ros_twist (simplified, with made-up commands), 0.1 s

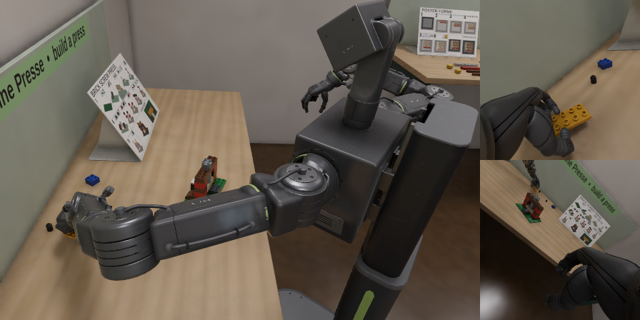R 311 -439 201, 0 0 -100, 82 57 0, 40, tips 13 13 105, 20 65 105, 5 65 105, -9 34 55, -18 33 50. L 601 360 31, 13 -31 -94, -95 -31 -3, 16, tips 14 -19 91, 14 -58 92, 5 -37 55, -8 -33 50, -18 -33 45. Base. Camera -100 691 737, 44 -70 -56, -81 -58 8

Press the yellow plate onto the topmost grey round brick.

right_twist: {linear: {x: 0.000, y: 0.000, z: 0.000}, angular: {x: 0.00, y: 0.00, z: 0.00}}
right_gripper: {position: 0.040}
right_thumb: {thumb_x: 0.000, thumb_y: 0.000, thumb_z: 0.000}
right_index: {index_x: 0.000, index_y: 0.000, index_z: 0.000}
right_middle: {middle_x: 0.000, middle_y: 0.000, middle_z: 0.000}
right_ring: {ring_x: 0.000, ring_y: 0.000, ring_z: 0.000}
right_little: {little_x: 0.000, little_y: 0.000, little_z: 0.000}
left_twist: {linear: {x: -0.079, y: -0.197, z: 0.119}, angular: {x: 0.00, y: 0.00, z: 0.00}}
left_gripper: {position: 0.001}
left_thumb: {thumb_x: -0.001, thumb_y: -0.020, thumb_z: 0.000}
left_index: {index_x: 0.000, index_y: 0.010, index_z: 0.000}
left_middle: {middle_x: 0.000, middle_y: 0.000, middle_z: 0.000}
left_ring: {ring_x: 0.001, ring_y: -0.009, ring_z: -0.012}
left_little: {little_x: 0.000, little_y: -0.010, little_z: -0.004}
cmd_vel: {linear: {x: 0.000, y: 0.000}, angular: {z: 0.00}}
